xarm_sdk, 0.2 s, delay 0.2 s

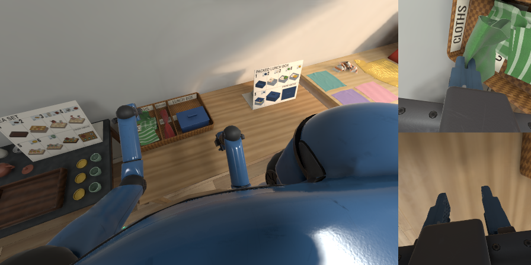R 382 -260 883, 26 0 -96, 96 0 26, 47. L 722 151 965, 68 1 -73, -73 -1 -68, 3. Base. Camera 95 -24 1597, 49 -18 -85, -35 -94 0
right.set_servo_cartesian([381.6, -259.9, 883.1, 164.8, -0.1, 90.2])
right.set_gripper_position(425)
left.set_servo_cartesian([722.4, 150.9, 965.5, -137.3, -0.1, -89.4])
left.set_gripper_position(23)
base.move(0.0, 0.0, 0.0)

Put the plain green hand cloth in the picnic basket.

right.set_servo_cartesian([381.4, -260.0, 883.1, 164.8, -0.1, 90.2])
left.set_servo_cartesian([770.7, 151.7, 950.0, -135.0, -0.1, -89.4])
left.set_gripper_position(0)
base.move(0.0, -0.2, 0.0)
